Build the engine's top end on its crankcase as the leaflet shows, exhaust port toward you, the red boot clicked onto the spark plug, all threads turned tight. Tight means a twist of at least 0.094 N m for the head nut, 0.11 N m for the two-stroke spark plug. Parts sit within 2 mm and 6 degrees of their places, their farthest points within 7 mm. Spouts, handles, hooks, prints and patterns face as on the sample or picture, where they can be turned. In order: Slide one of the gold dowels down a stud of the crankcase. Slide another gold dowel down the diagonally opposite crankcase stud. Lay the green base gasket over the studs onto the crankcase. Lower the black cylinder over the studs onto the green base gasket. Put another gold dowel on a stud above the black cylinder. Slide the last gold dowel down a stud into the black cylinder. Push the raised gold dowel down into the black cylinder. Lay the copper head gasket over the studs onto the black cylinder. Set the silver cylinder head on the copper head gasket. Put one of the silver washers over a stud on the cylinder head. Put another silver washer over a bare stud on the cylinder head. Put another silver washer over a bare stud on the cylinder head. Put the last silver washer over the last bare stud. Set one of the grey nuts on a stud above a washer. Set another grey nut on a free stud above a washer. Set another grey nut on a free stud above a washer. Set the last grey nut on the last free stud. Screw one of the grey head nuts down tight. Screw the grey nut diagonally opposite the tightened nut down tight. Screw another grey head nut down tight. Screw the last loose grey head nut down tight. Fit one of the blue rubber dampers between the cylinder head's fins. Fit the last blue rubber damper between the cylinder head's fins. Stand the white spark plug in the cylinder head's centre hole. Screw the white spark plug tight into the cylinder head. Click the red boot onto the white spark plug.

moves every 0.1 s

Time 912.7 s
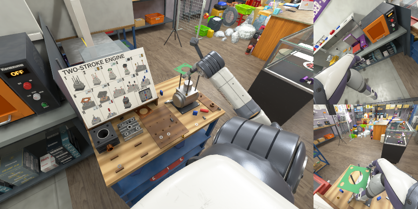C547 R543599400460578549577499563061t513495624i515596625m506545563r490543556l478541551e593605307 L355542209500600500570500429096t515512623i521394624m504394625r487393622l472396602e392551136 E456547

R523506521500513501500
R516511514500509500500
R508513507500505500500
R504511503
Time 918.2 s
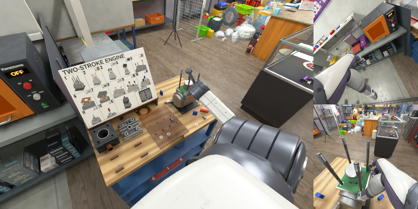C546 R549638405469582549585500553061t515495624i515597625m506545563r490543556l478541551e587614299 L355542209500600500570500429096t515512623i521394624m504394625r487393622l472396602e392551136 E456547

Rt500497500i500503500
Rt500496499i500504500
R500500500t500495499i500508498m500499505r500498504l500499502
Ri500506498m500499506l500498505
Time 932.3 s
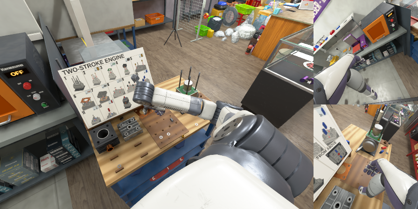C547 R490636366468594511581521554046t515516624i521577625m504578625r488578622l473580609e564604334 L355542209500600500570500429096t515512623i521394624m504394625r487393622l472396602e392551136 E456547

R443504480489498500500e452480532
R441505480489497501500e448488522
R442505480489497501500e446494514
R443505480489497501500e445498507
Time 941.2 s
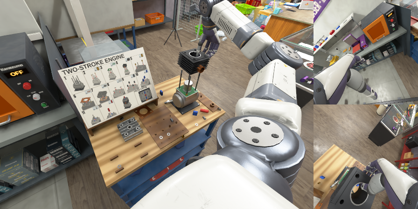C547 R553587417469593480578537550026t513527624i523568625m503568625r487567622l472564610e584555341 L355542209500600500570500429096t515512623i521394624m504394625r487393622l472396602e392551136 E456547

hold
Rt504537483i498478492
hold
hold
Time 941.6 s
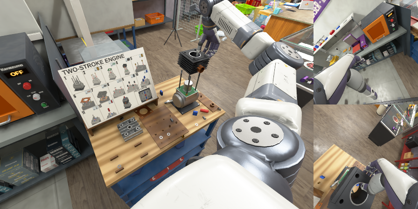C547 R553587417469593480578537550026t513527624i523568625m503568625r487566622l472564610e584555341 L355542209500600500570500429096t515512623i521394624m504394625r487393622l472396602e392551136 E456547

R499497499498499500500
R498499499498498499500
R497501500499497498500t504538482i498477491
R497501500499498498500
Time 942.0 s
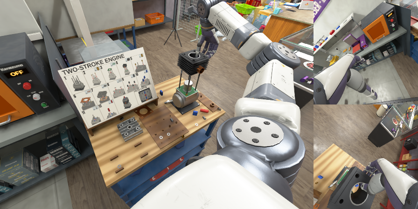C547 R553588417472594479578535551026t513527624i523568625m503568625r487566622l472564610e583556342 L355542209500600500570500429096t515512623i521394624m504394625r487393622l472396602e392551136 E456547

R498499499499498499500
R499496498t505539482
Rt505540481i498476491
hold
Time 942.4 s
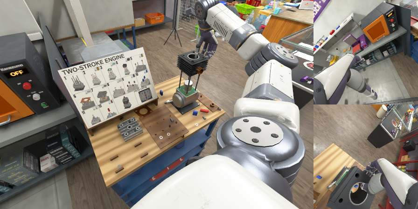C547 R552590418475594478578533553026t514527624i523568625m503568625r487566622l472564610e582556343 L355542209500600500570500429096t515512623i521394624m504394625r487393622l472396602e392551136 E456547

hold
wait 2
R501496498500498502500
R502498498500497502500
R502500498
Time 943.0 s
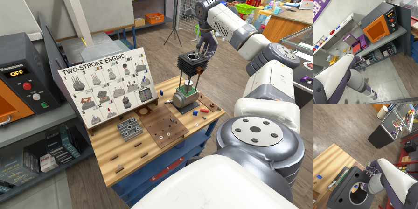C547 R552590418475594478577533555026t515527624i523568625m503568625r487566622l472564610e583556342 L355542209500600500570500429096t515512623i521394624m504394625r487393622l472396602e392551136 E456547

R500500498
R500501498
R500501498
R500500498
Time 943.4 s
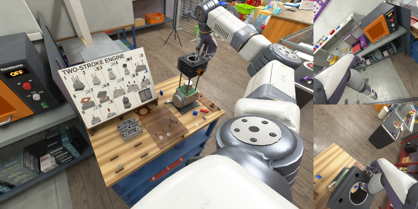C547 R552593418475594478576533555026t515527624i523568625m503568625r487566622l472564610e584556341 L355542209500600500570500429096t515512623i521394624m504394625r487393622l472396602e392551136 E456547

hold
hold
hold
R500499498
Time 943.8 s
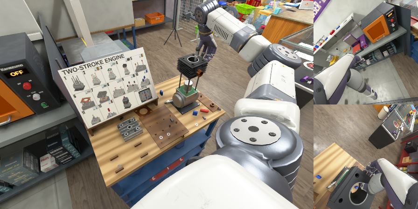C547 R552594418475594478577533555026t515527624i523568625m503568625r487566622l472564610e584556341 L355542209500600500570500429096t515512623i521394624m504394625r487393622l472396602e392551136 E456547

R500505498
R501511498
R501514498
R500516498
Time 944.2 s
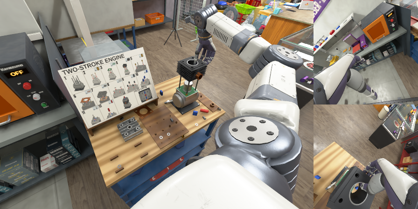C547 R553599418475594478577533555025t515527624i523568625m503568625r487566622l472564610e585557341 L355542209500600500570500429096t515512623i521394624m504394625r487393622l472396602e392551136 E456547

R500516498
R500516498
R500516498
R500516498
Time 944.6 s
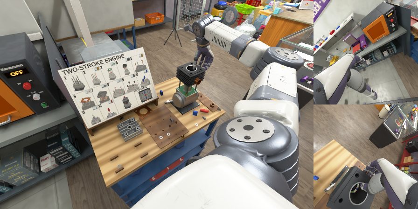C547 R552607418475594478577533555026t515527624i523568625m503568625r487566622l472564610e585558340 L355542209500600500570500429096t515512623i521394624m504394625r487393622l472396602e392551136 E456547

R500516498
R500516498
R500516498
R500514499
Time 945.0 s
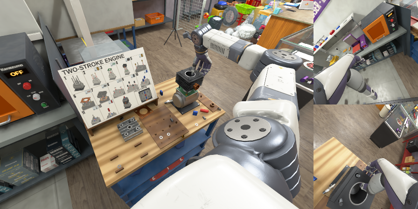C547 R552616417475594478576533555025t515527624i523568625m503568625r487566622l472564610e585559340 L355542209500600500570500429096t515512623i521394624m504394625r487393622l472396602e392551136 E456547

R500513499
R500509499
R500506498
R500504498t505540481i497475491r501494499
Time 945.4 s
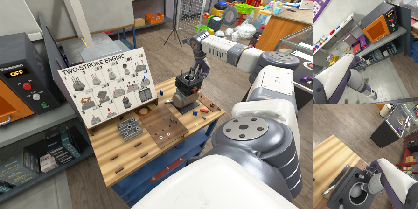C547 R552622418475594478576533555026t515527624i523568625m503568625r487566622l472564610e585560340 L355542209500600500570500429096t515512623i521394624m504394625r487393622l472396602e392551136 E456547

R500504498
R500505499
R500505499
Rt505541480
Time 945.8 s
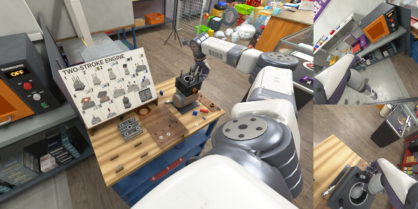C546 R553624418475594479576533555025t515527624i521568625m503567624r488565622l472564610e585561341 L355542209500600500570500429096t515512623i521394624m504394625r487393622l472396602e392551136 E456547

hold
Rt506542479i499474490
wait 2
R500497501499500502500
hold
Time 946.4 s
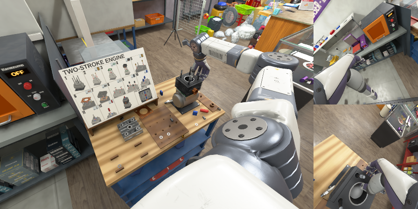C546 R553624418474594479576533555025t515527624i522568625m503567624r488565622l472564610e585561341 L355542209500600500570500429096t515512623i521394624m504394625r487393622l472396602e392551137 E456547

hold
hold
hold
R500496500
hold
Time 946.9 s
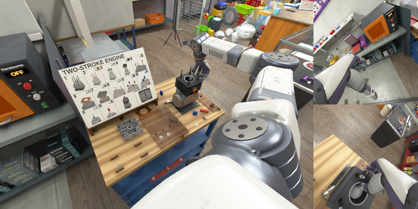C547 R553624418474594478576534556025t515527624i522568625m503567625r488565622l472564610e585560341 L355542209500600500570500429096t515512623i521394624m504394625r487393622l472396602e392551136 E456547

hold
hold
R500500500500500500500t504535485i498479493m501490497
Rt501514496i499492498m500496499r500498499
Rt500499500i500501500m500501500r500501500l500501500
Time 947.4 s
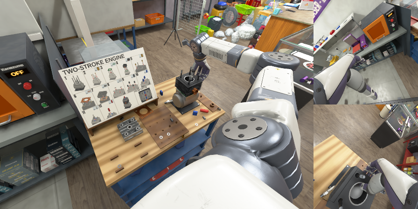C546 R553624418475595479576532556026t515526624i522568625m503567625r488565622l472564610e585560341 L355542209500600500570500429096t515512623i521394624m504394625r487393622l472396602e392551136 E456547

Rt500497500i501503500m500503500r500503500l500503500
Rt500496500i501505500m500505500r500505500l500506500
Rt500489499i500512500m500512500r500513500l500513500
Ri499509500m500508500r500511500l500513500
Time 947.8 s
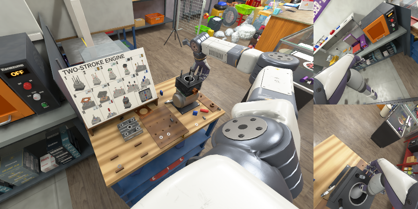C547 R553624418474594479576533556039t515520624i523575625m503574625r488572622l472572610e585560341 L355542209500600500570500429096t515512623i521394624m504394625r487393622l472396602e392551136 E456547

Rt500495500i498503500m501504500r500507500
Rr500501500l500503499
R500500500t500502500
hold
R499500499t500501500
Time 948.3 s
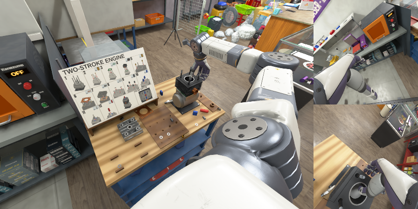C547 R553624418474594478576534555047t515516624i521578625m504578625r488578622l472580609e585560341 L355542209500600500570500429096t515512623i521394624m504394625r487393622l472396602e392551136 E456547

R499499498500501499500
R499492498
R500482499
R500476500
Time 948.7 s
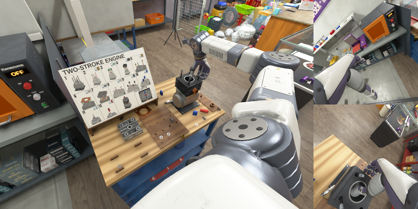C547 R552621418475594479577533555046t515516624i521578625m504578625r488578622l472580609e586560341 L355542209500600500570500429096t515512623i521394624m504394625r487393622l472396602e392551136 E456547

R500474500
R500476499
R500477500
R500483500
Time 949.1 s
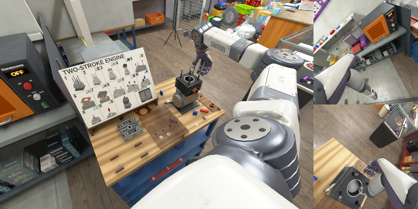C546 R553611418475594479577533555046t515516624i521578625m504578625r488578622l472580609e586558341 L355542209500600500570500429096t515512623i521394624m504394625r487393622l472396602e392551136 E456547

R500489500
R500494500
hold
hold
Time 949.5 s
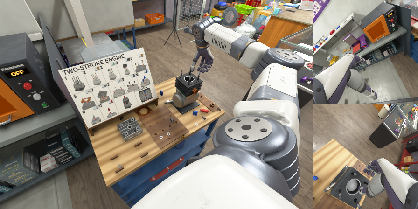C546 R553608418475594479577533555046t515516624i521578625m504578625r488578622l472580609e586558341 L355542209500600500570500429096t515512623i521394624m504394625r487393622l472396602e392551136 E456547

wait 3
R500502501
R500502502
R500502502
hold
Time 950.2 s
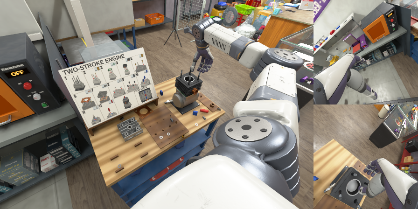C546 R553609418475594479577533555046t515516624i521578625m504578625r488578622l472580609e585558341 L355542209500600500570500429096t515512623i521394624m504394625r487393622l472396602e392551136 E456547

hold
hold
R500497500
R500494500
R500490500
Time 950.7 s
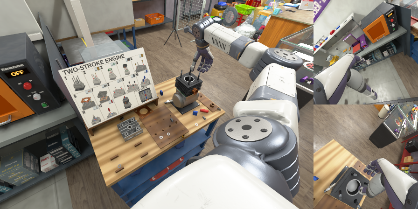C546 R553608418475594479577533555046t515516624i521578625m504578625r488578622l472580609e585558341 L355542209500600500570500429096t515512623i521394624m504394625r487393622l472396602e392551136 E456547

R500489500
R500490500
R500493500
R500496500
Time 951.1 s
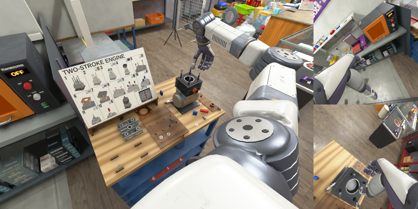C546 R553604418475594479577533555046t515516624i521578625m504578625r488578622l472580609e585558341 L355542209500600500570500429096t515512623i521394624m504394625r487393622l472396602e392551136 E456547

hold
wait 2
Rt500499501i500501501m500499500
Rt500493502i499508502m500490497r500494498l501498500
Rt500484501i497518501m501472479r501477487l503484498
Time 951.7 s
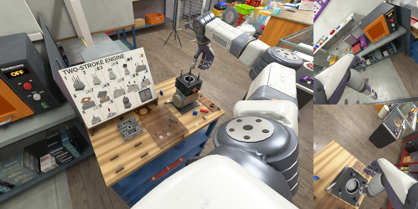C546 R553604418475594479577533555049t515514625i521581626m504575624r488576621l472580609e585558341 L355542209500600500570500429096t515512623i521394624m504394625r487393622l472396602e392551136 E456547

Rt500477499i495523498m501471463r502466467l506464482
Rt500479497i495519496m501480459r502472453l506463464
Ri497510497m501493473r502486464l504478459
Rl501495470
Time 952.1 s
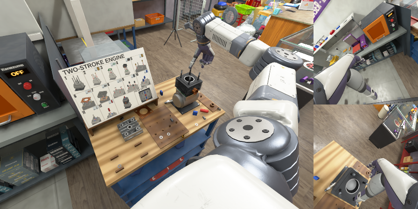C546 R553604418475594479577533555068t515491624i516604624m505545583r490541579l479540581e585558341 L355542209500600500570500429096t515512623i521394624m504394625r487393622l472396602e392551136 E456547

Rm500499495r500500496
Rr500501495
hold
Rl500500499
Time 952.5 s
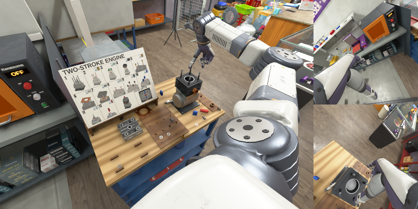C546 R553604418475594479577533555072t515488623i515606624m506543575r490540567l479539560e585558341 L355542209500600500570500429096t515512623i521394624m504394625r487393622l472396602e392551136 E456547

hold
Rt500502501i500498501
R499498501500498500500t500517502i500482502
R496494503500495500500
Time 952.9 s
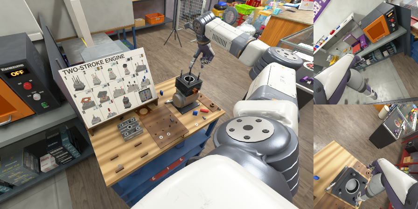C546 R552603418475594478576533556056t515497625i515594626m506543575r490540566l479539559e585558341 L355542209500600500570500429096t515512623i521394624m504394625r487393622l472396602e392551136 E456547

R489489508501490499500
R480484512502485498500t500509499i500491499
R470489515502479498500t500510500i500489500
R462499517503475498500t500512500i500488500
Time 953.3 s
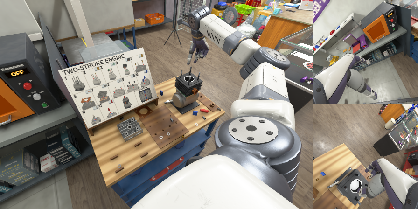C546 R544599423482595475563530572035t515511625i515580625m506543575r490540566l479539559e580559345 L355542209500600500570500429096t515512623i521394624m504394625r487393622l472396602e392551136 E456547

R458514516503473498500t500511500i500488500
R456526513503472499500t500509500i500488500
R457535509503471499500t500509500i500495500
R459540506503470500500t500509500i499495500
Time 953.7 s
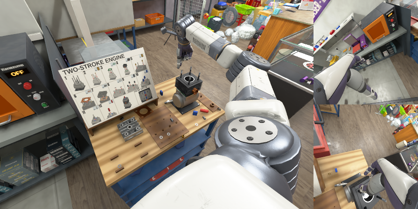C547 R528609427494596474532526591018t515523625i515569626m506543574r490540566l479539559e572564348 L355542209500600500570500429096t515512623i521394624m504394625r487393622l472396602e392551136 E456547

R462543505504470500500t501507498i501490498m500500499r500500499e489513503
R464544504504469501500t502524492i504472490m500500497r500500497l500501498
R468545504504470501500t501509498i501491498m500501499r500500499l500500499
R470545504503470501500t501517494i502488495m500501498r500500498l500500498
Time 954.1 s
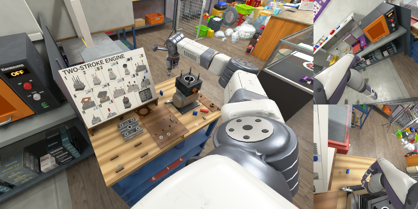C546 R515626429503597478493522597000t516538621i517552622m506544573r490540565l478539558e567570350 L355542209500600500570500429096t515512623i521394624m504394625r487393622l472396602e392551136 E456547

R473544505503472501500t499490504i498515505m500500502r500500502l500500501
R475540505503473502500t499489503m500500502
R480535504503477502500
R484530502503482502500
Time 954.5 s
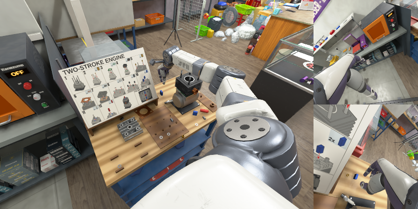C547 R507641431508598483461519590010t515529624i516564626m506544574r490540566l478539559e560577350 L355542209500600500570500429096t515512623i521394624m504394625r487393622l472396602e392551136 E456547

R490526501502489501500
R494525501501494501500
R498522501
R499517500
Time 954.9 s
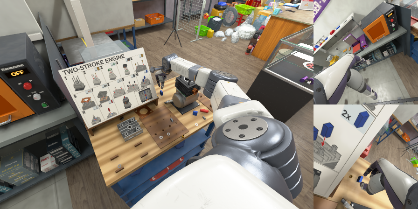C547 R504650431508598484454518587011t515528624i516565626m506544574r490540566l478539559e555582350 L355542209500600500570500429096t515512623i521394624m504394625r487393622l472396602e392551136 E456547

R500509500
hold
hold
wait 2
R498504498502500501500
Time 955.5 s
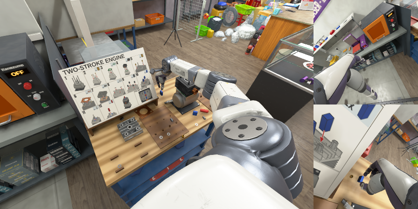C546 R504651431508598485454517587011t515528624i516565626m506544574r490540566l478539559e555583350 L355542209500600500570500429096t515512623i521394624m504394625r487393622l472396602e392551136 E456547

R494508495505501502500
R490514491508501504500
R487517489510501505500e516505493
R488520489509501505500
